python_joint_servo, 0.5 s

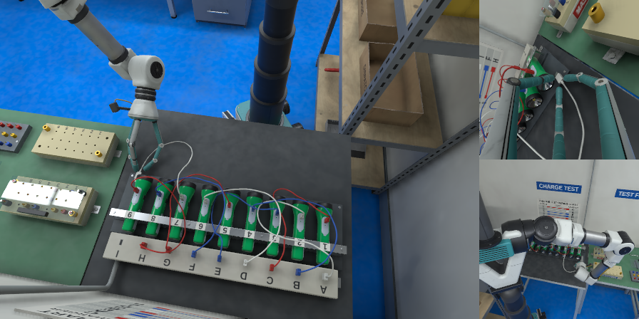R joints -51 74 -33 99 -59 -62 -24, 244 -581 827, 72 -45 -53, -45 28 -85, 23, tips 0 -18 199, 15 9 199, -16 9 199. Torso joints 517. Base. Camera 668 -429 1594, -39 17 -91, 40 92 0
arm.servo_j([-0.888, 1.283, -0.569, 1.729, -1.027, -1.078, -0.411])
arm.gripper.move(0.023)
arm.move_thumb(0.000, -0.018, 0.199)
arm.move_index(0.015, 0.009, 0.199)
arm.move_middle(-0.016, 0.009, 0.199)
torso.move(0.517)
base.move(0.000, 0.000, 0.000)

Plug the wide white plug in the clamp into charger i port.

arm.servo_j([-0.850, 1.230, -0.570, 1.724, -0.994, -1.080, -0.460])
arm.gripper.move(0.009)
arm.move_thumb(0.000, -0.014, 0.198)
arm.move_index(0.011, 0.006, 0.198)
arm.move_middle(-0.011, 0.007, 0.198)
